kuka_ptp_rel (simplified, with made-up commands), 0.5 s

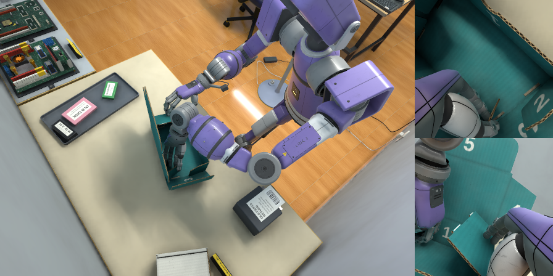R joints 24 26 -22 133 4 -62 44, 468 -95 86, 38 33 -86, 92 -6 39, 92, tips 15 -8 124, 21 100 125, 4 98 125, -13 99 122. L joints 87 18 -72 84 45 -96 -42, 550 102 56, 31 73 -61, -5 66 75, 27, tips 25 -40 124, 19 -61 126, 9 -103 127, -12 -107 122. Torso joints 454. Base. Camera 667 467 960, -26 -42 -87, -93 35 10

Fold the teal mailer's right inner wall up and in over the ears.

R: PTP_REL {A1 11.87, A2 8.32, A3 -5.25, A4 -6.23, A5 22.72, A6 -0.53, A7 -10.26}
R: GRIP(79.9)
R: SET_thumb({thumb_x -1.8, thumb_y 4.9, thumb_z 1.3})
R: SET_index({index_x -1.2, index_y -3.6, index_z 1.7})
R: SET_middle({middle_x 0.2, middle_y -2.4, middle_z 0.3})
R: SET_ring({ring_x 0.0, ring_y -5.1, ring_z 0.0})
L: GRIP(12.2)
